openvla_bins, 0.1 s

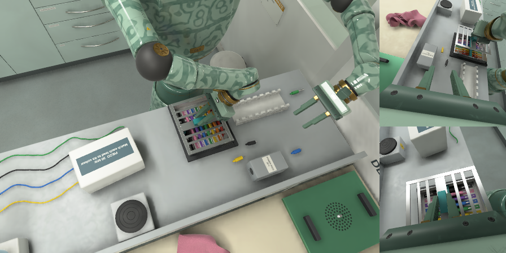R 36 -25 890, -63 53 57, -35 -85 40, 19. L 351 -25 806, -69 54 48, -40 -84 38, 40. Base. Camera 1760, 6 -43 -90

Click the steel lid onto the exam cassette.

132 127 134 128 129 128 0 128 128 128 128 128 128 92 128 128 128
